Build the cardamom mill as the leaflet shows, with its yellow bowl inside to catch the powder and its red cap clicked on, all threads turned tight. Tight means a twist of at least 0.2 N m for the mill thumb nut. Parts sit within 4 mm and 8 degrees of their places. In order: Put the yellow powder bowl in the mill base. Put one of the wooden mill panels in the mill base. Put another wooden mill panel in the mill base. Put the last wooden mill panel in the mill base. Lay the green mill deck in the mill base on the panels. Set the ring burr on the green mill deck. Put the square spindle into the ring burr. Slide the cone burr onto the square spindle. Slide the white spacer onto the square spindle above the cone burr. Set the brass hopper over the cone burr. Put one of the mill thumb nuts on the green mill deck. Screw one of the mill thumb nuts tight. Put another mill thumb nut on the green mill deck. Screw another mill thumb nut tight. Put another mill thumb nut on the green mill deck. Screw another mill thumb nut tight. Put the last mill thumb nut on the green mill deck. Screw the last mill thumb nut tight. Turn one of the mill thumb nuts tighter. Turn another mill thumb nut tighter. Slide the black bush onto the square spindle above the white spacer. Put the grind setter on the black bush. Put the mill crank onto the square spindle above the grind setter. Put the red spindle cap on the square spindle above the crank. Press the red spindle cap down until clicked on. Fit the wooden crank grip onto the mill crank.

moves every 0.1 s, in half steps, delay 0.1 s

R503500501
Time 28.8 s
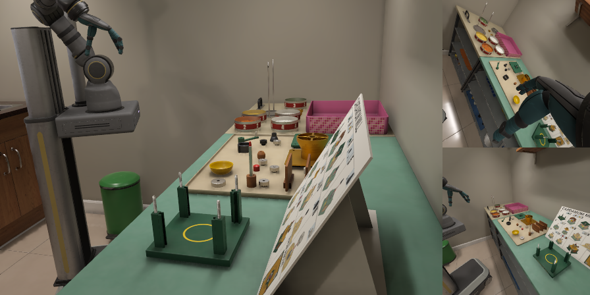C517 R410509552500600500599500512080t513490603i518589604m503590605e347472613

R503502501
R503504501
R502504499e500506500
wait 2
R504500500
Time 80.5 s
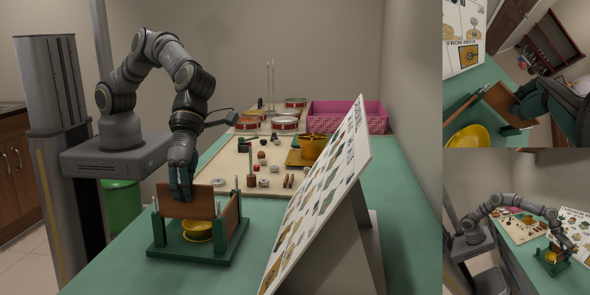C517 R481568409498600494470494405000t513532604i520544605m505544605e455507507

hold
hold
hold
R501498502
hold
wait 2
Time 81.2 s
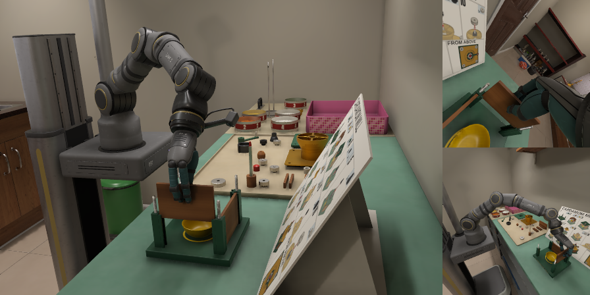C517 R481568409498600494470494405000t513532604i520544605m505544605e455507507

R501512502
R501526502
R501544502
R500554500
R500556500498500501500
R501550502
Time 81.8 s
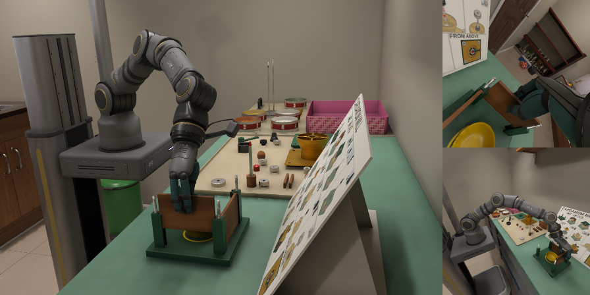C517 R481575409498600494470494405000t513532604i520544605m505544605e456509507

R501538502
R501526502
hold
hold
hold
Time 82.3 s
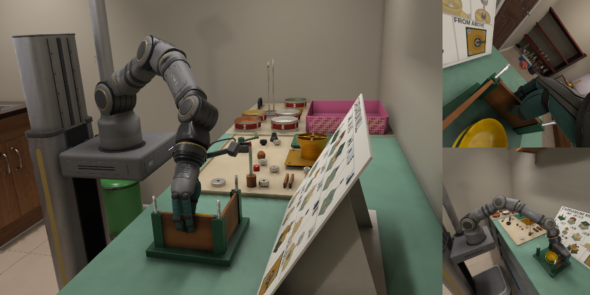C517 R481583409497600493470493405000t513532604i520544605m505544605e458512506

R501500502t504531483i496484492m498485491
Rt501512496i498494498m499494497
Rt500499500i500501500m500501500
Rt500499500i501501500m500501500
Rt500498499i501501499m500501499
Rt500498499i500501499m500501499
Rt500495500i500505500m500506500
Rt500492501i501511500m500511500
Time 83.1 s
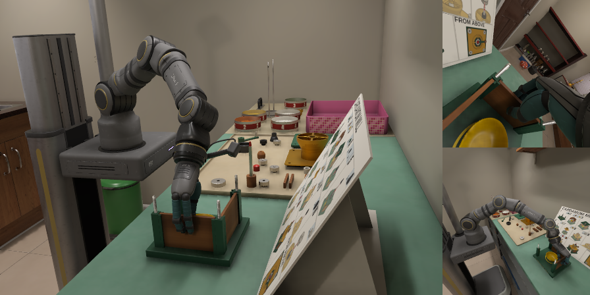C517 R481583409497600493470493405005t512530604i520547605m506547605e458512506

Ri500510500m500509500
Ri500506500m500505500
Ri499501500m500501500
hold
hold
hold
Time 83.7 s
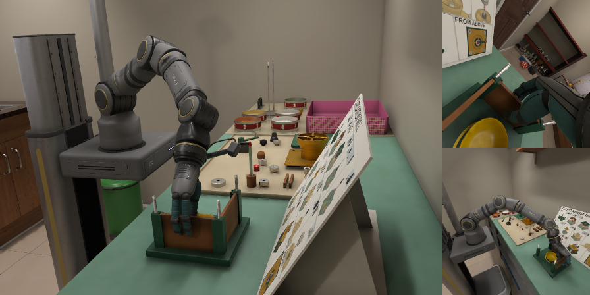C517 R481583409497600493470493405022t512522605i520557605m506557605e458512506

R500486500
R500472500
R500452500
R501440502500498500500
R509426509500494500500
R521424519500488500500
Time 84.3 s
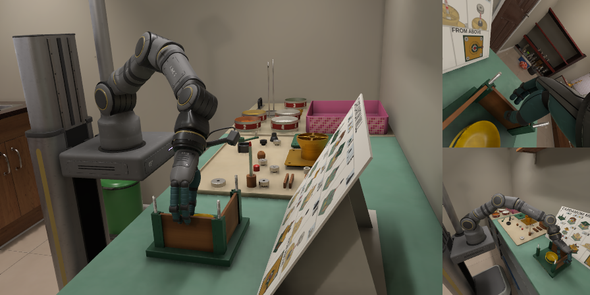C517 R481576409497600493471493405022t512522605i520556605m506557605e456509507

R537430533500480500500
R549444545500472500500
R564462557500464500500
R576476567500458500500
R581486573500456500500
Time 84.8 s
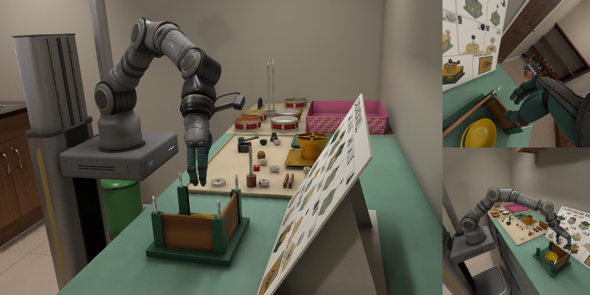C517 R489561417499600493487493401022t512522605i520556605m506557605e454500514

R582492575502456499500
R582496575502456499500
R584498574502454499500
R584498574500454500500
R584500574500456500500
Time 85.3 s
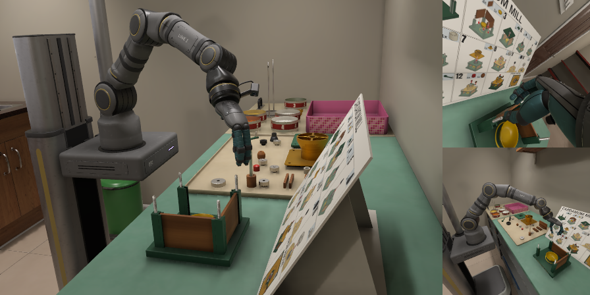C517 R509559434501600493523493403022t512522605i520556605m506557605e452494522

R584502574500456500500
R585504576502454499500
R584506574502454499500
R584508574502454499500
R582510575500456500500
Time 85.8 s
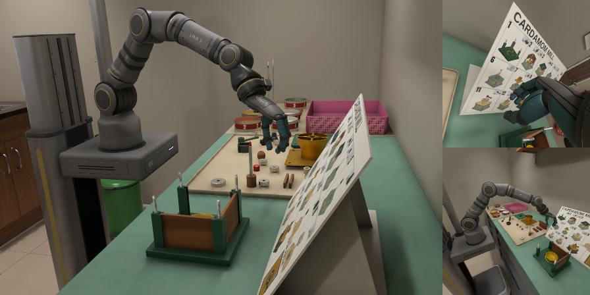C517 R526560450503600494553493415022t512522605i520556605m506557605e452493523

R581512573499456498500
R581514573501456497500
R582518571502454499500
R580524570502454499500
R576530567502456499500
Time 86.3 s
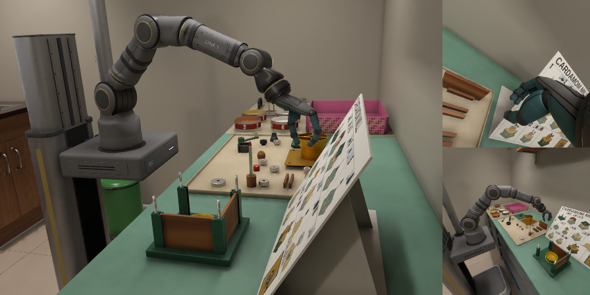C517 R547563469506600496581493442022t512522605i520556605m506557605e456497521

R565534559502460499500
R553532547500466500500
R539528534499474498500
R528522524499482498500
R515514513
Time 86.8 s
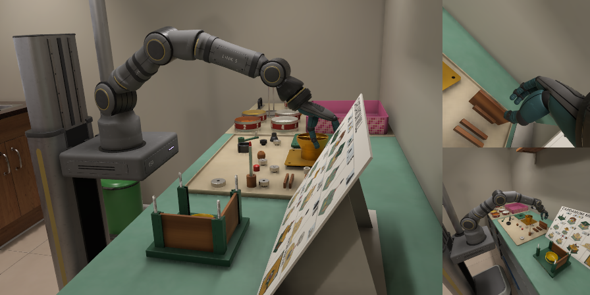C517 R562570482506600498595493469022t512522605i520556605m506557605e462507517

R505506506502496499500
hold
hold
hold
R501510497
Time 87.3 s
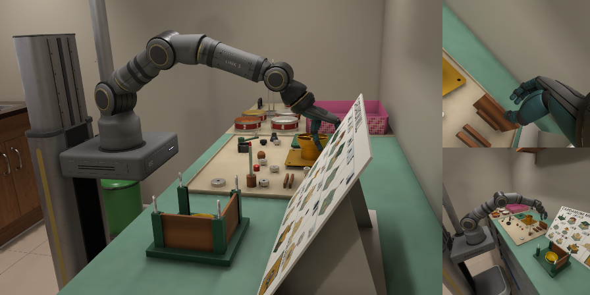C517 R564572484507600498596493473022t512522605i520556605m506557605e463509516

R500522496
R500538496498502501500
R500546496
R501550497
R499546498
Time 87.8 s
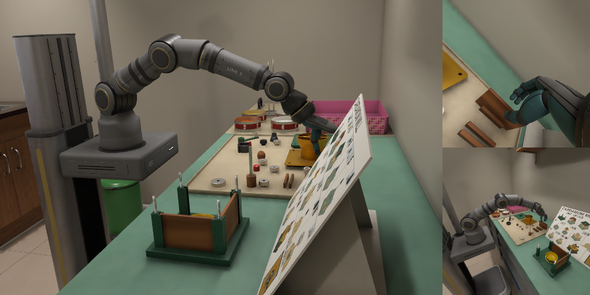C517 R564579483507600498596493473022t512522605i520556605m506557605e464511515

R500540500
R500532500
R500520500
hold
hold
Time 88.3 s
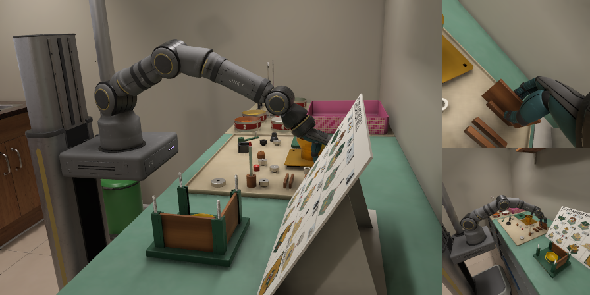C517 R564587483507600498596493473022t512522605i520556605m506557605e466515515

Rt500504500i500498500m500497500
Rt500506500i500496500m500495500
Rt500506500i500496500m500495500
Rt500505500i500496500m500495500
Rt500505500i500495500m500495500
Rt500505500m500495500
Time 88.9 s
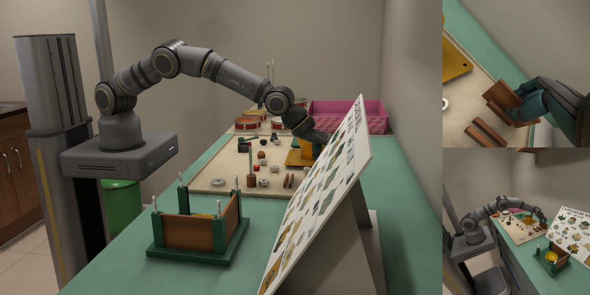C517 R564587483507600498596493473011t512528605i520552605m506551605e466515515

Rt500505500i500495500m500495500
Rt500505500i500495500m500495500
Rt500501500i500495500m500499500
Rt501510497i499496499m499495498
Rt503526487i497489495m498488493
